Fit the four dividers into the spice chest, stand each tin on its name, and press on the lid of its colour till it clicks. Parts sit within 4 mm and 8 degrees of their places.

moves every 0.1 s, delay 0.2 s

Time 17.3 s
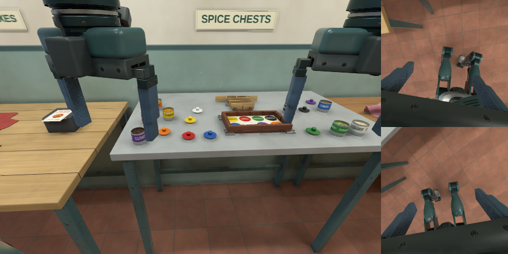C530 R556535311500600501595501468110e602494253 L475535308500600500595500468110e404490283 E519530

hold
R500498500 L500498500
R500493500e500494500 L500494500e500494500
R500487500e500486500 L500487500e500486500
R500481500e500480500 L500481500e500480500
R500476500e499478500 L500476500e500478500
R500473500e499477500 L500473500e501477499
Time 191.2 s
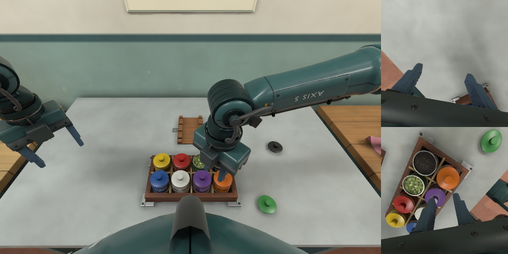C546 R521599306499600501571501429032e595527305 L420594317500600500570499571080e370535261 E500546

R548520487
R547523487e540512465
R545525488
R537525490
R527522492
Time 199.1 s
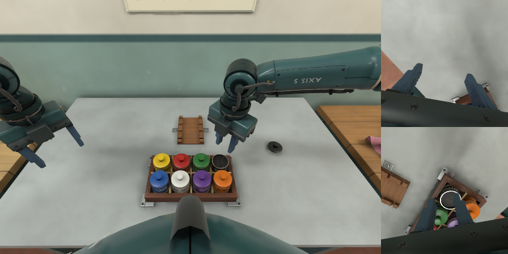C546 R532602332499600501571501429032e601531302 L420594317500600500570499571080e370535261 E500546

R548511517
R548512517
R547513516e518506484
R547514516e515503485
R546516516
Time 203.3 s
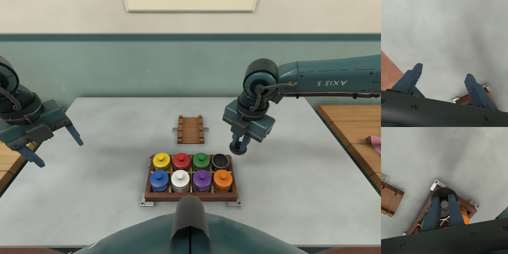C546 R532601328500600501571501429015e601530302 L420593317500600500570500571080e370535261 E500546

R484504493
hold
R500500500
hold
R500501500
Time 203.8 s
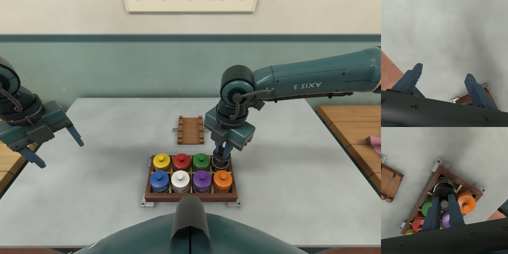C546 R524602324500600501571501429015e595529305 L420594317500600500570500571080e370535261 E500546

R500509501
R500517501
R500518500
R500515500
R500513500
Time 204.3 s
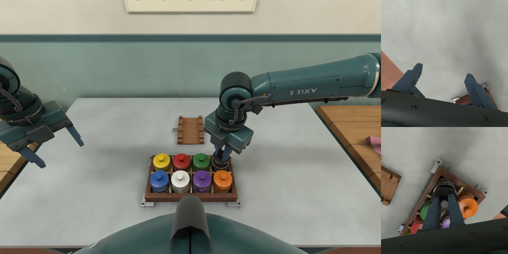C546 R524608325500600501571501429015e594532306 L420594317500600500570500571080e370535261 E500546

R500512500
R500512500
R501515499
R501515500
R501513500
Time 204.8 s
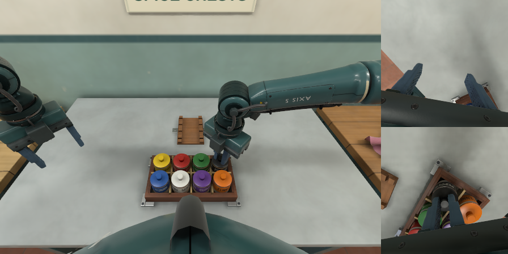C546 R524611325500600501571501429015e594534307 L420594318500600501570499571080e370535261 E500546

R501507500
R501500500
R501496500
R500493500
R499493500
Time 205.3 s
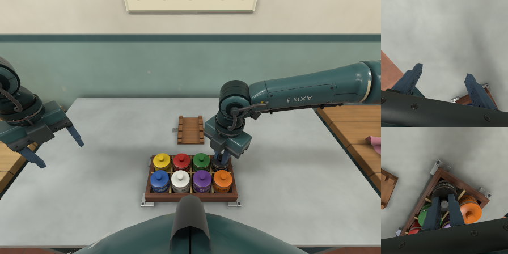C546 R524610325500600501571501429015e594534306 L420594317500600500570500571080e370535261 E500546

R500497500
hold
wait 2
R500504500
R500508500
R500507500
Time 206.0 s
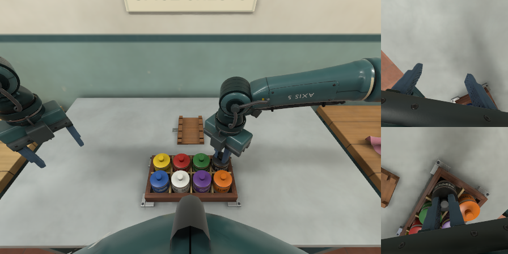C546 R524609325500600501571501429015e594533306 L420594317500600500570500571080e370535261 E500546

R500502500500501500517
hold
hold
R500501500
R500499500
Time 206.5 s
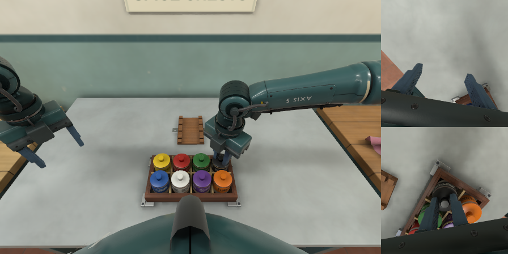C546 R524611325500600501570501429031e594534306 L420594317500600500570500571080e370535261 E500546

R502488500
R505475499
R517466496e517479487
R529465494500499500540
R537468493500500500540
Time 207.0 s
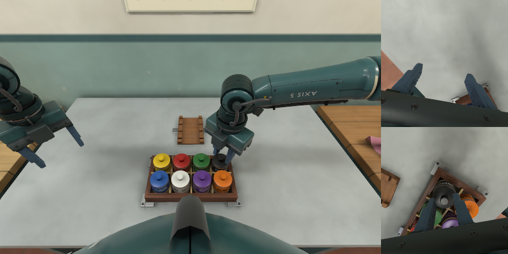C546 R526604324500600501570501429032e598529303 L420594317500600500570500571080e371535261 E500546

R541472492499500500540
R543475491499500500536
R543479490
R538486491
R531493494
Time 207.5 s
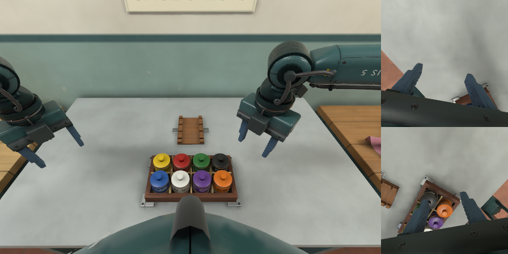C546 R546588320499600501570501429067e617525287 L420594317500600500570499571080e370535261 E500546

R519498497
R507500499
hold
hold
hold
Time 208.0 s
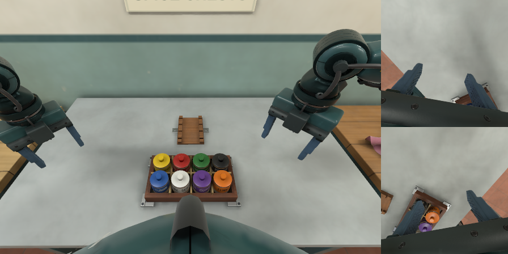C546 R557585318499600501570501429080e623527279 L420594317500600500570500571080e370535261 E500546

hold
hold
hold
hold
hold
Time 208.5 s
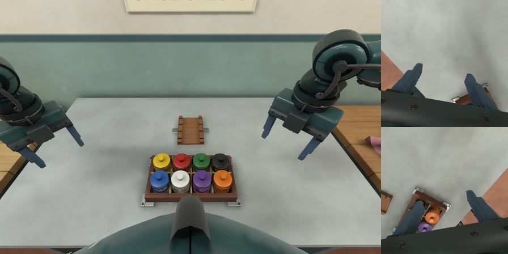C546 R557585318500600501570501429080e623527279 L420594317500600500570500571080e370535261 E500546

hold
hold
hold
hold
hold
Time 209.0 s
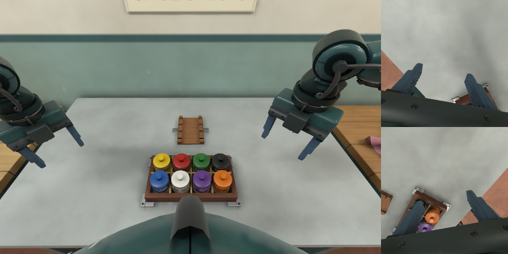C546 R557585318500600501570501429080e623527279 L420594317500600500570500571080e370535261 E500546

done
